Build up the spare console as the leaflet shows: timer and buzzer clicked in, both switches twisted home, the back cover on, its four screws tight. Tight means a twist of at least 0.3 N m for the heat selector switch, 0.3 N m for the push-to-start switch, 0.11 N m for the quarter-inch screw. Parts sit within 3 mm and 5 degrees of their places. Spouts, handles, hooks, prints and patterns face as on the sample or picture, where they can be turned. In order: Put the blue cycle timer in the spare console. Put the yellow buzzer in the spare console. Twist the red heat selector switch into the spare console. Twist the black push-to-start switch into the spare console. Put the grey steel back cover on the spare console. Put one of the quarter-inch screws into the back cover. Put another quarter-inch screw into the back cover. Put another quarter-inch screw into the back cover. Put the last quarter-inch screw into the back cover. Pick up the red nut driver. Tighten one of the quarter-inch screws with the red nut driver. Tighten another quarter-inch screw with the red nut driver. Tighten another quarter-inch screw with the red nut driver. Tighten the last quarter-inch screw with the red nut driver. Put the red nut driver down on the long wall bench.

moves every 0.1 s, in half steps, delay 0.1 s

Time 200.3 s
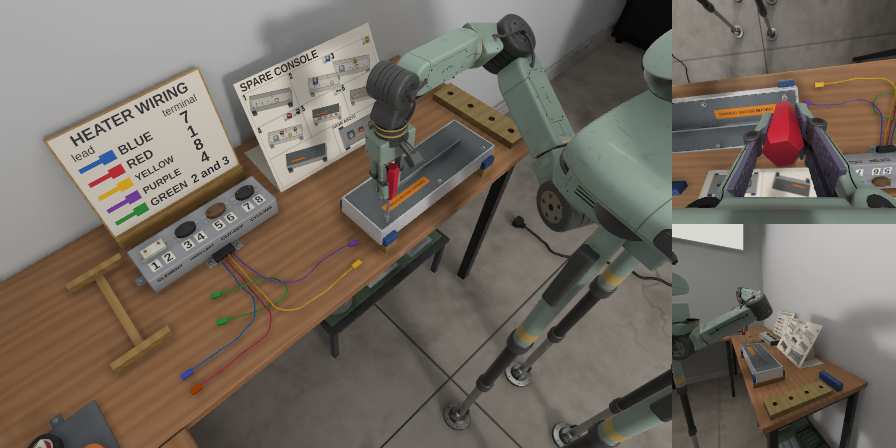C554 R523688415503600497412502452028e587647475

R509500501500618500500e517502507
R510500499499616498500e515502507
R508500497499618498500e512500504
R506500494499616498500e509496501
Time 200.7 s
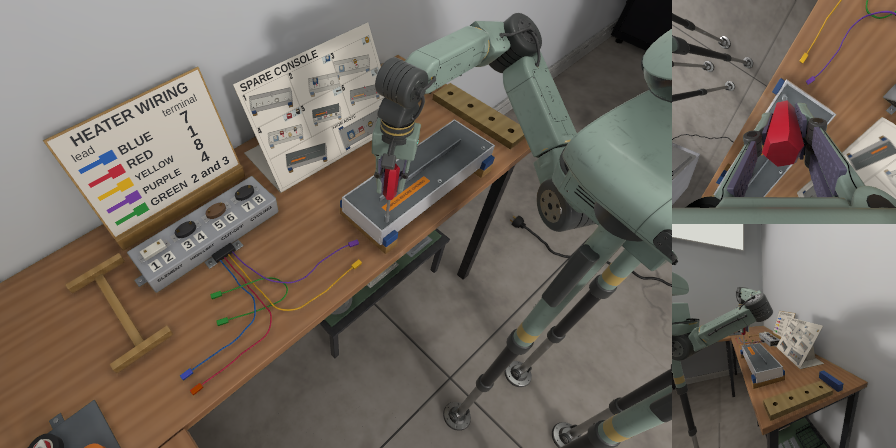C554 R525688415500600495407502537028e591648477

R506500492499618498500e504498501
R506500492500620500500e500500500
R503500490500620500500e494504500
R501500491500620500500e489502498
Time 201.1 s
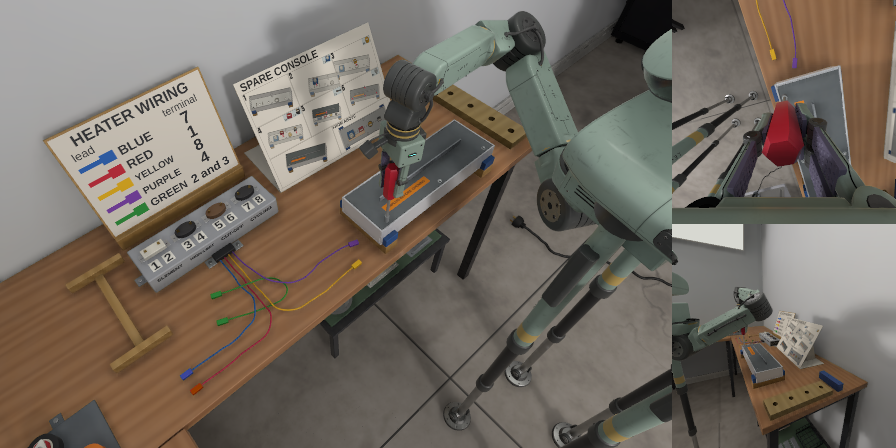C554 R526688414497600497467502595028e592647477

R499500490497616499500e488500496
R497500492498618501500e485500494
R495500491500620500500e480500492
R494500494500618500500e477504493
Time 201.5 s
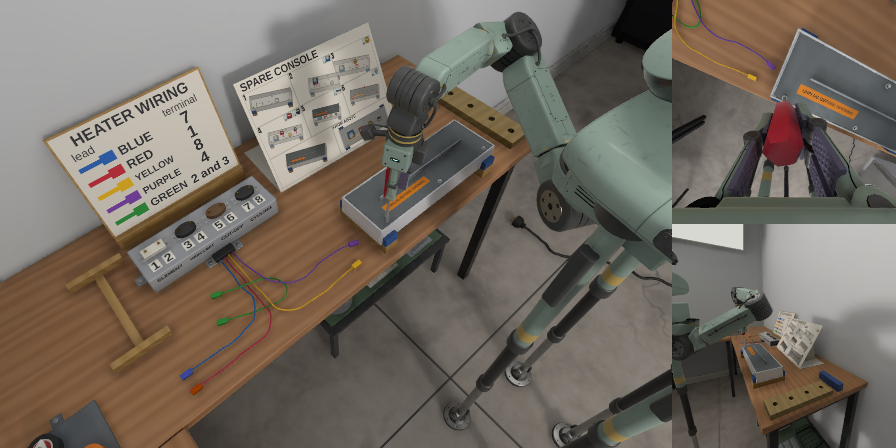C554 R526689412495600501551502586028e589647476

R492500494498616501500e480500492
R490500497498616501500e492484488
R491500499500618500500e495480487
R494500500501596502500e495490491
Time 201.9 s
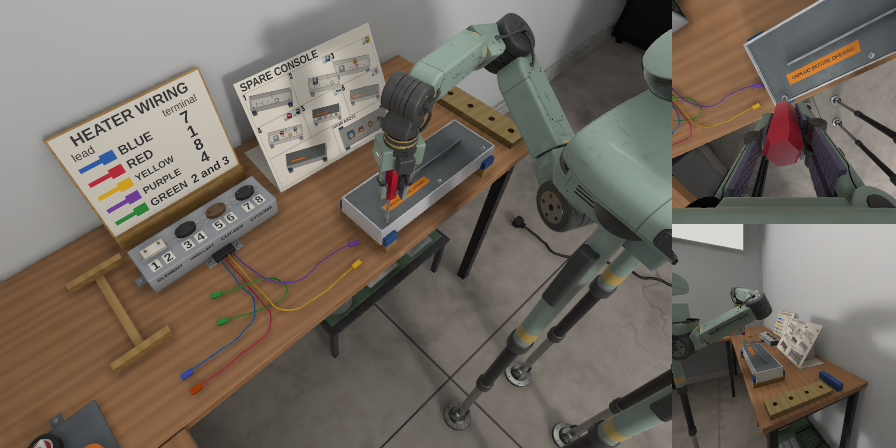C554 R525689411498600504599501516028e586645474

R496498499501574502500
R496492501501540502500
R500486500501508502500
R502488499500470500500
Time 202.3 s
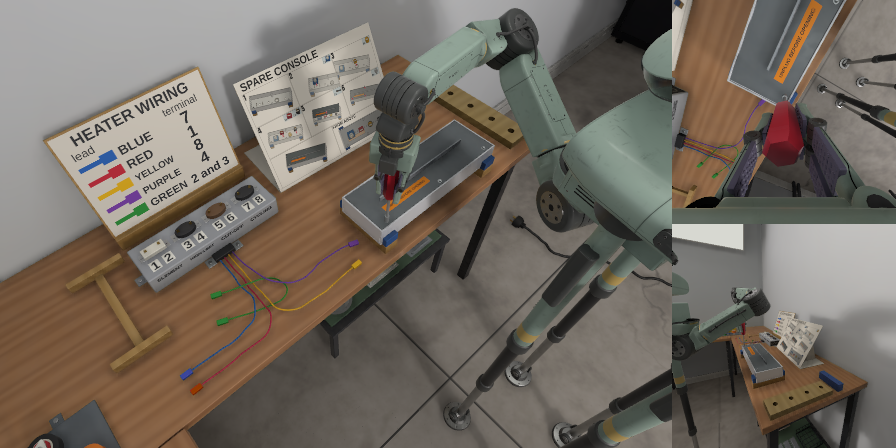C554 R524688411500600505593502463028e586642472

R504496501500438500500e484536514
R506500500500408500500
R509500501500390500500e485546518
R510500503502382499500e482550517
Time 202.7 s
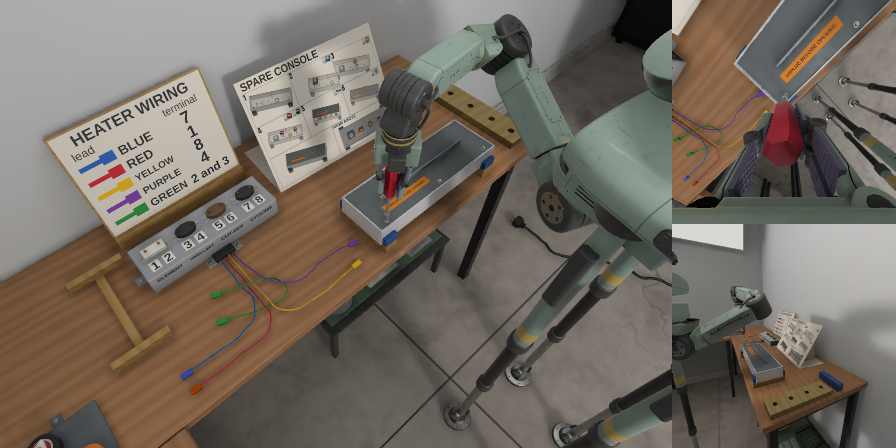C554 R524687411498600504600502503028e583648474

R508500504502382499500e494534515
R506502506500380500500e512512511
R507500508500380500500e516506509
R504500507500382500500e510514509
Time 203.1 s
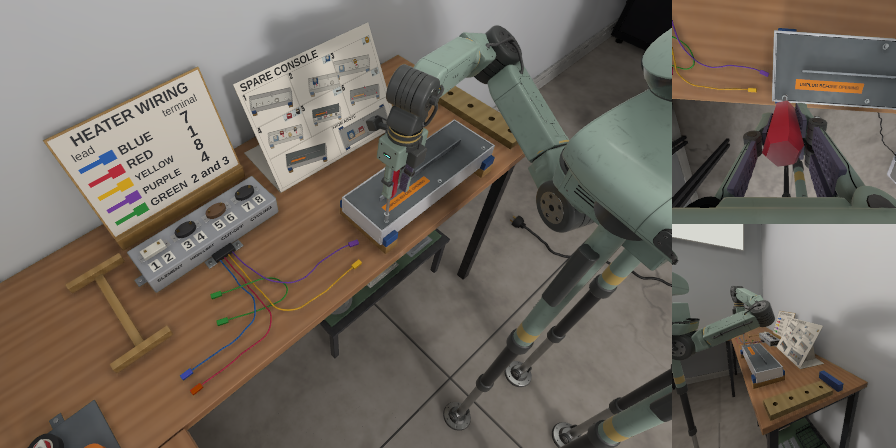C554 R526687411495600501563502578028e583655477

R501500508500380500500e508508506
R499500509500382500500e506508504
R497498510500384500500e503504503
R495500510500380500500e503500501
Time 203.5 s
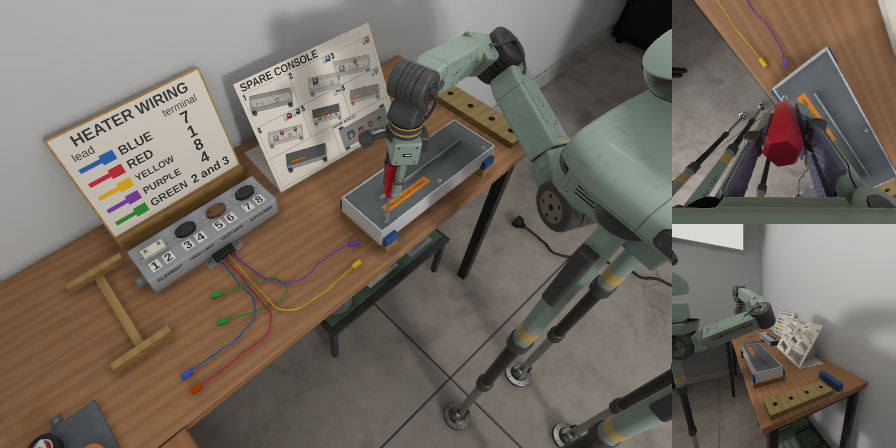C554 R527687413496600497482502598028e585657479

R494500508500380500500e499496498
R493500504501382502500e496494495
R492500503501382502500e496490493
R490500501500382500500e487496492
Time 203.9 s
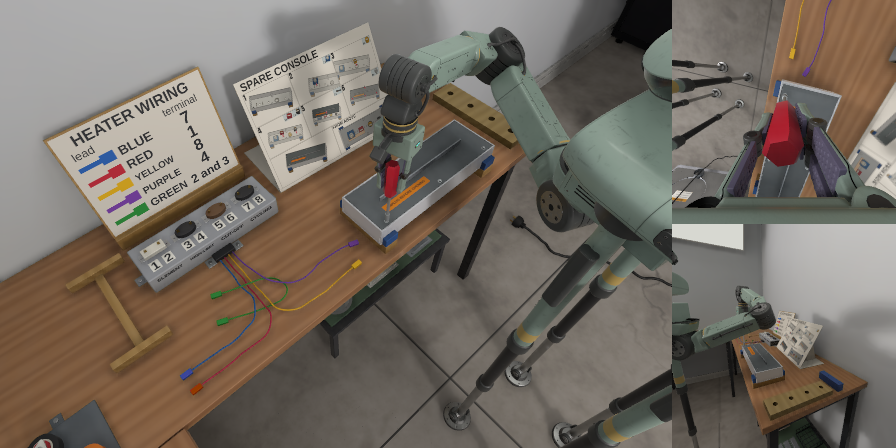C554 R525687415499600495413502549028e585657479

R491500499500382500500e482496491
R491500499500380500500e484492491
R492500496501382502500e484494491
R494500494501380502500e481496487
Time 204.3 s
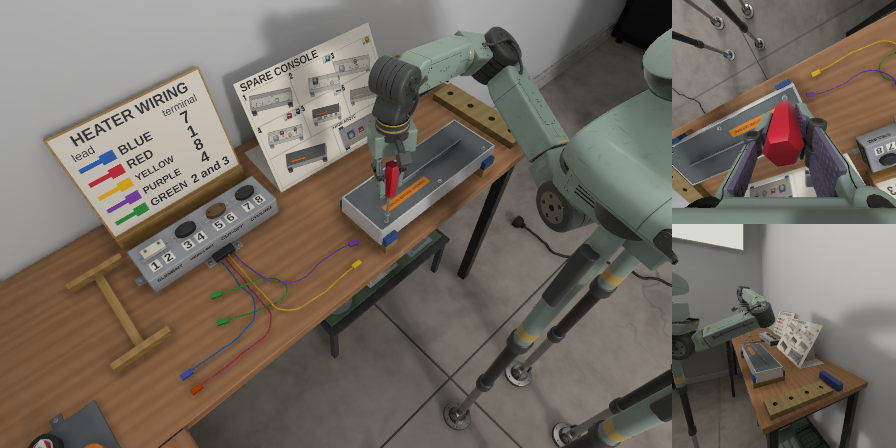C554 R523687415504600496406502465028e582655477

R493500492500380500500e488490489
R496500493500382500500e490488489
R497500492500384500500e489494491
R499500492500404500500e485506494
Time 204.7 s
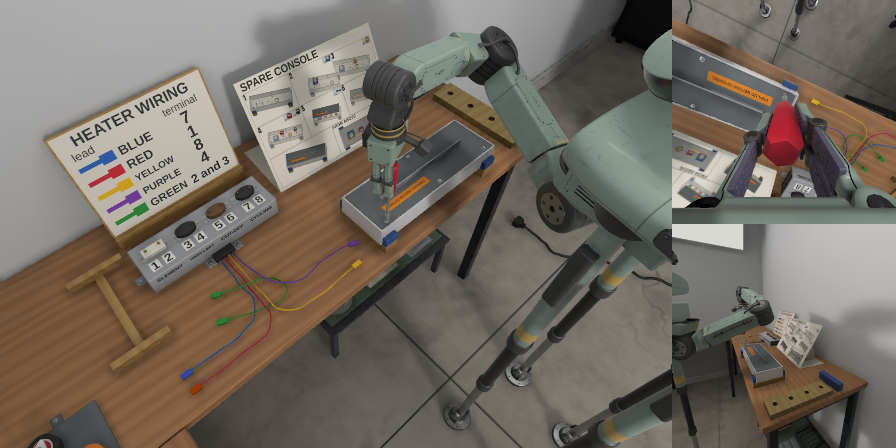C554 R522687413505600500467502405028e579654475

R500502494500428500500e497496497
R501508497500460500500e506490498
R502512499500486500500e507494502
R500510500
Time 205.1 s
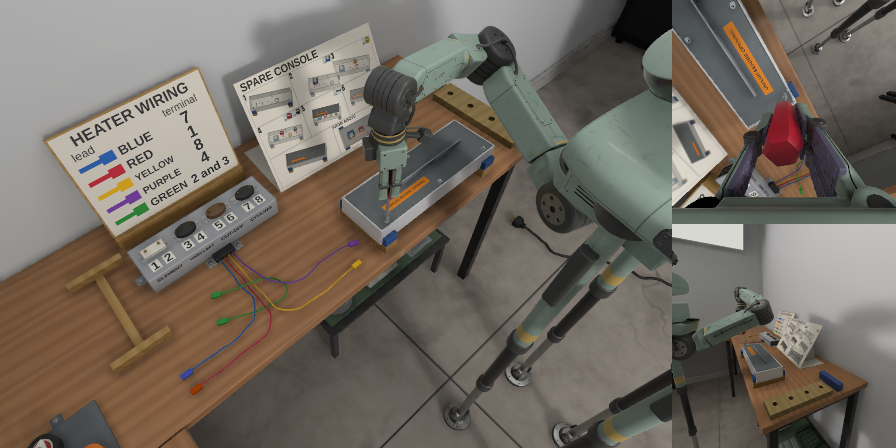C554 R522687412504600503521502402028e578653474

R500504500500500500500
hold
hold
R499500503500532500500
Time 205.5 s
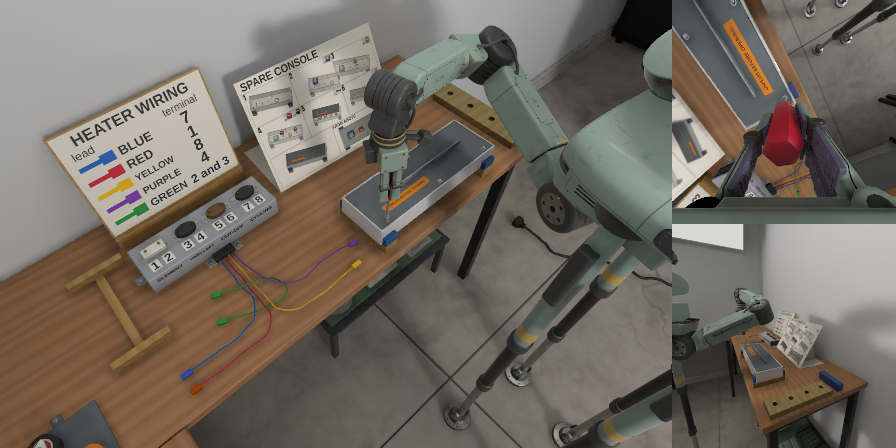C554 R522689412504600503522502402028e578653474

R500500506500566500500
R501500508500592500500
R503500508500610500500e531470498
R504500507502618499500e526482502
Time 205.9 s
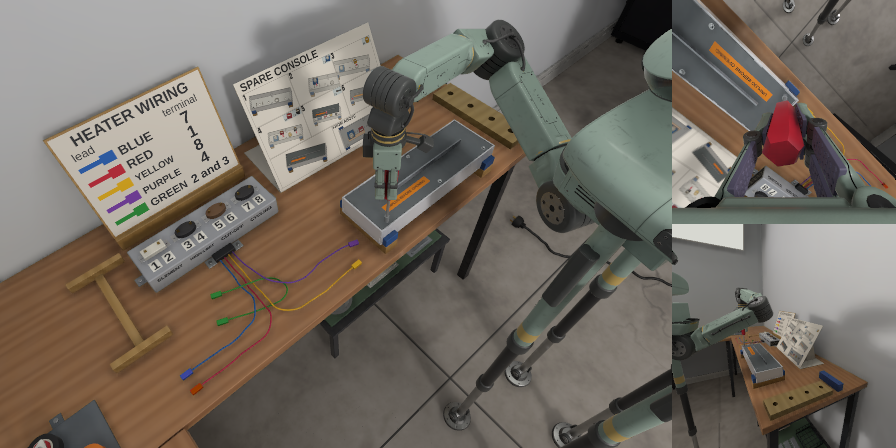C554 R522689413505600501481501402028e582649474

R504500507502620499500e519496506
R506500506500618500500e516506509
R508500504500618500500e513512513
R509500501500618500500e516504509
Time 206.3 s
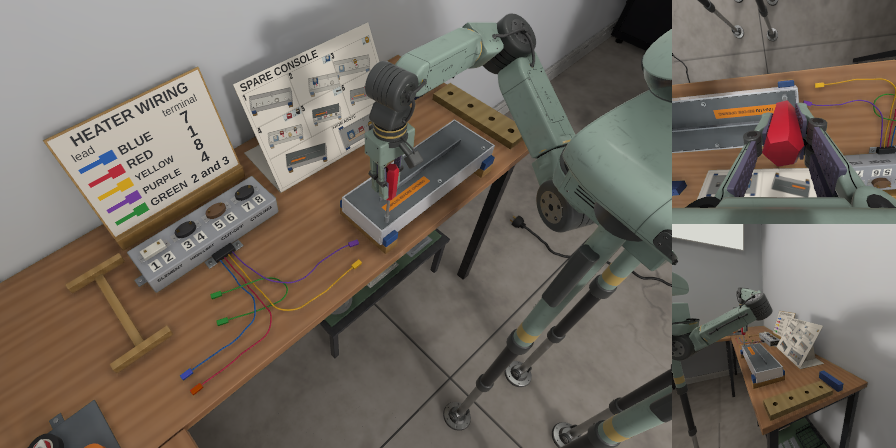C554 R523689415504600497412502452028e587647475

R509500501500618500500e517500507
R508500499500618500500e515502507
R508500497499620498500e516496503
R507500496499618498500e515490499
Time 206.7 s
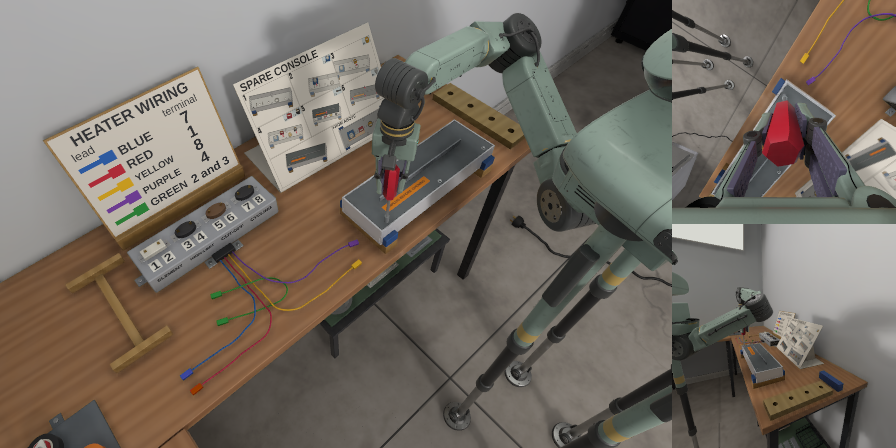C554 R525689415500600496407501536028e590648477

R506500494500614500500e508494499
R506500492500612500500e502498499
R503500490500612500500e497498499
R501500491500618500500e492498496
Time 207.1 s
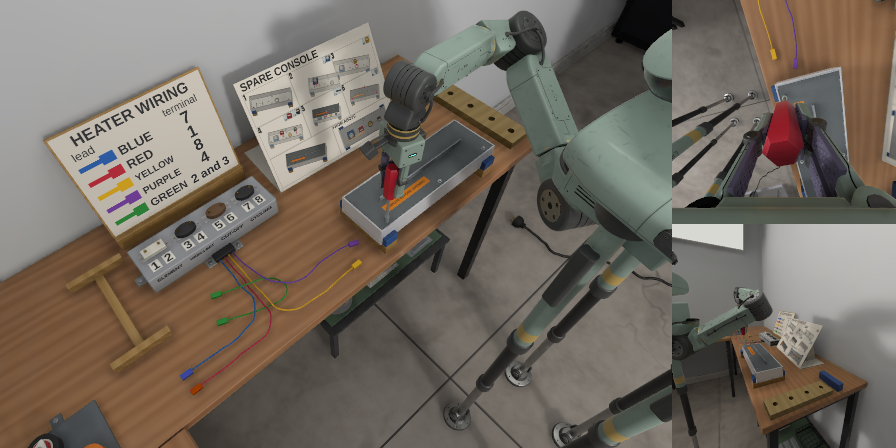C554 R526689414497600497464502593028e592646477

R499500492497618499500e488498496
R496500493498618501500e485500494
R495500491500620500500e477504495
R493500492500618500500e473510495
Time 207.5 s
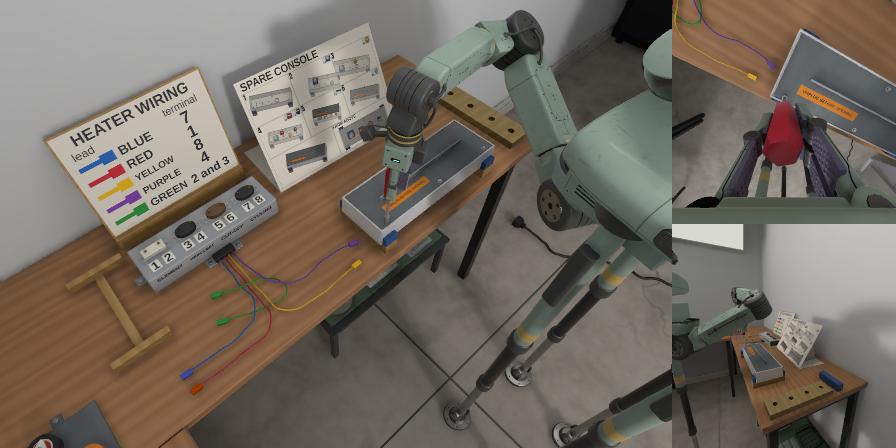C554 R526689412495600501549502587028e590646476

R492500494498620501500e478504493
R492500496498620501500e492488488
R491500499499618503500e492488490
R493500498501604502500e496484489
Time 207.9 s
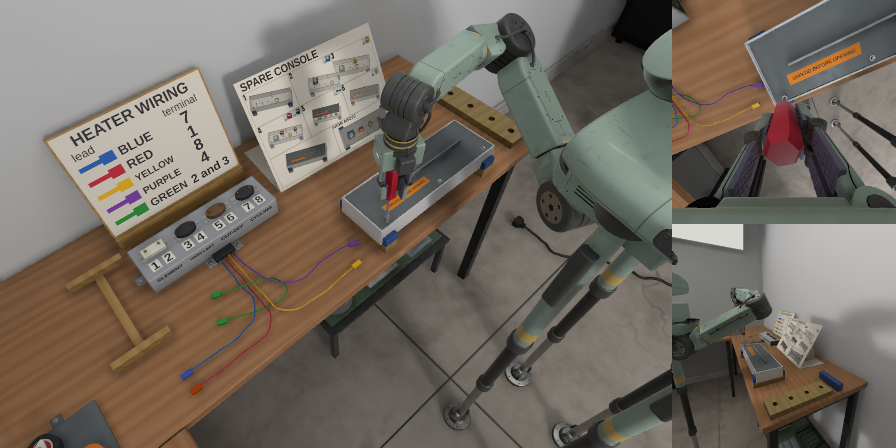C554 R525689411498600504598501519028e586645474

R494500500500580500500
R496494501499548503500
R498486501
R502486499501478502500
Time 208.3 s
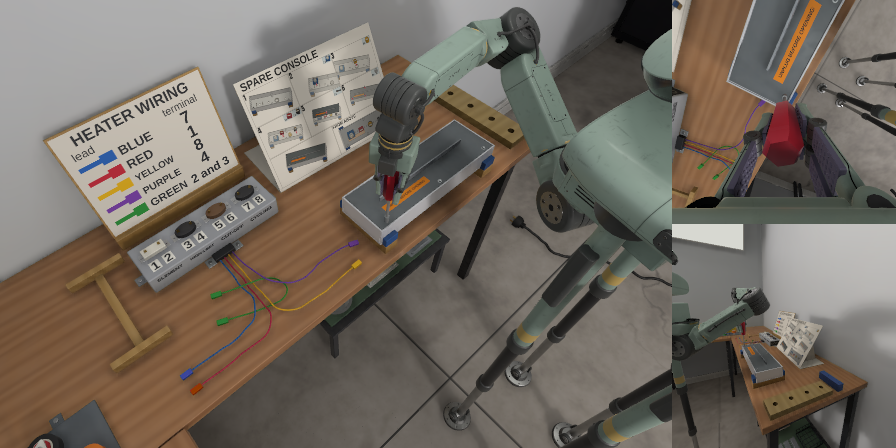C554 R524689411500600505592502461028e586641472

R504494499502442499500e483530512
R506500500502414499500
R507500502500394500500
R510500503500386500500
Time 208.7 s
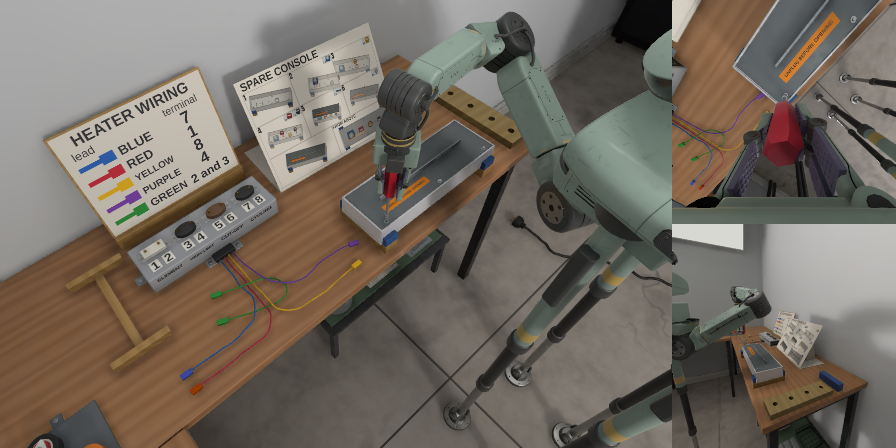C554 R524687411498600504600502497027e584646474

R510500503502382499500e491542516
R506502506502382499500e503518509
R506500506502382499500e511508509
R504500507500382500500e510512509
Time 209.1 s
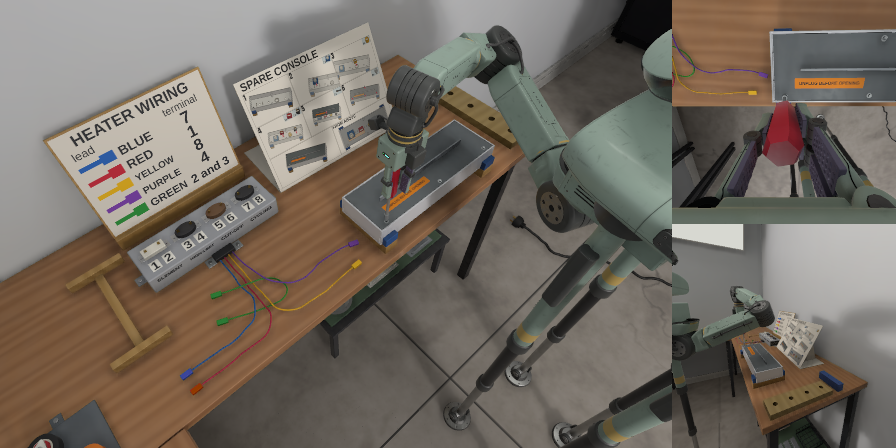C554 R526687411495600502568502573027e582655477

R501500508500382500500e511510509
R499500509499382498500e506508506
R499500509500382500500e505504502
R496500508500380500500e507496502
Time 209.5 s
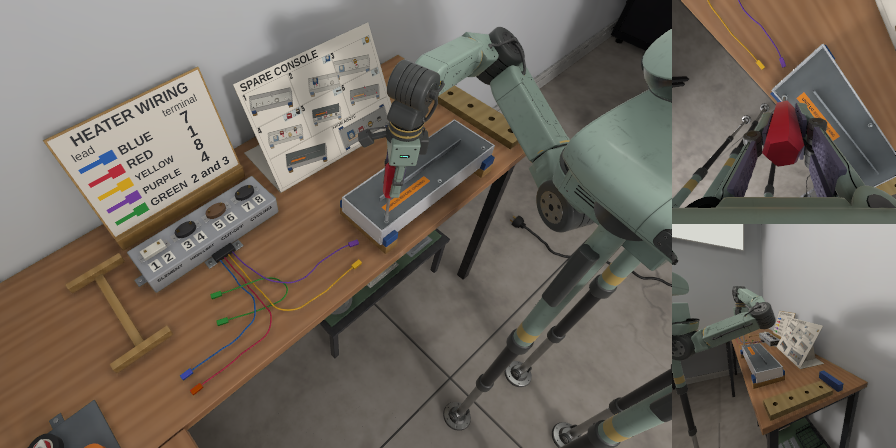C554 R526687413496600497489502599027e584657479

R494500508500382500500e499498498
R494500506500380500500e495500498
R493500504501382502500e494496496
R492498501501380502500e493488492
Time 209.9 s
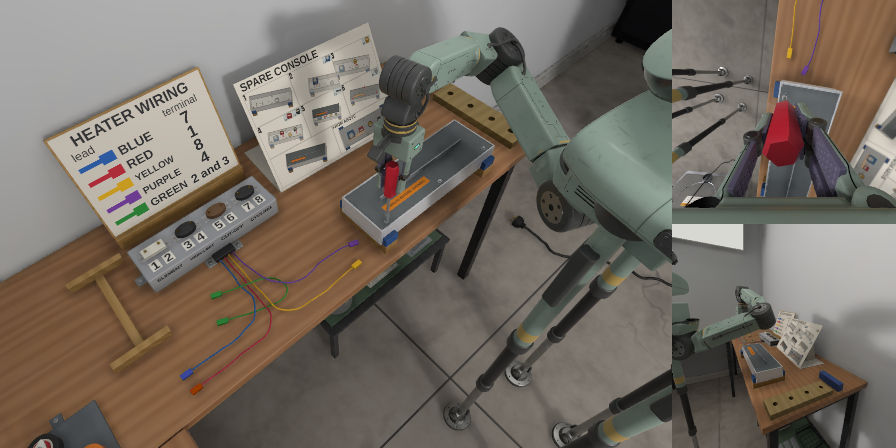C554 R525687415500600495417502555027e585657479

R491498499500380500500e490486491
R491502499500382500500e484496491
R491500499500380500500e482498491
R492500496501382502500e486492490
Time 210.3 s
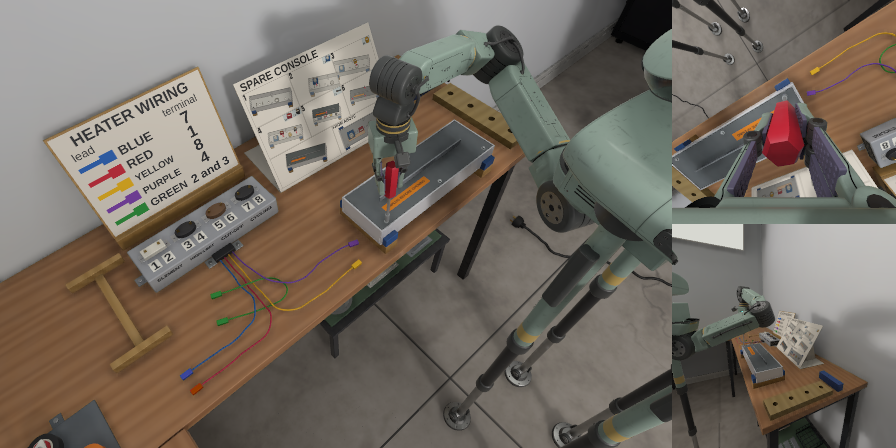C554 R524687415503600496404502471027e582655477

R493500492501382502500e486492490
R495500491500380500500e483494489
R497500492500384500500e489494491
R500500494500400500500e489498493
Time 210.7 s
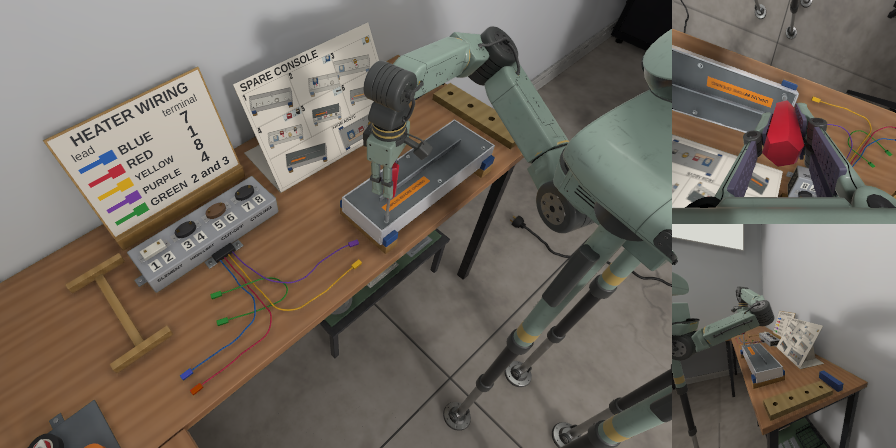C554 R522687413505600500461502408027e579654475

R500502494500422500500
R501508496500452500500e492510501
R499514498e504496501
Re509492501
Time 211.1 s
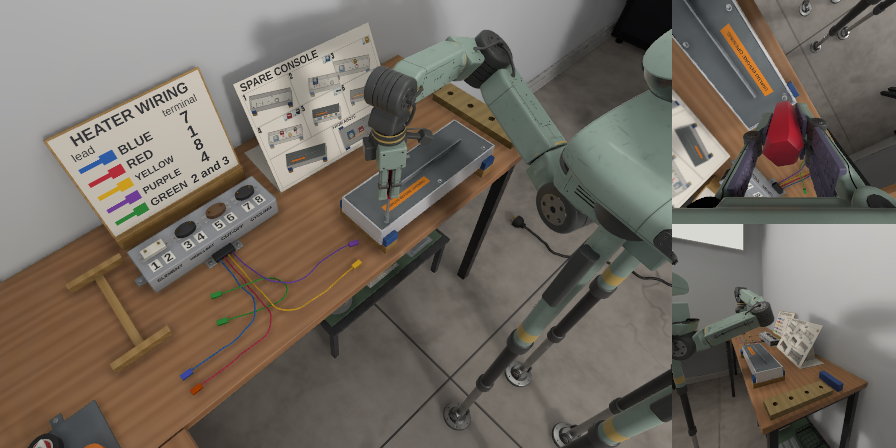C554 R522688412504600502518502402027e577655475

R500502500500500500500
hold
hold
R501500504500532500500
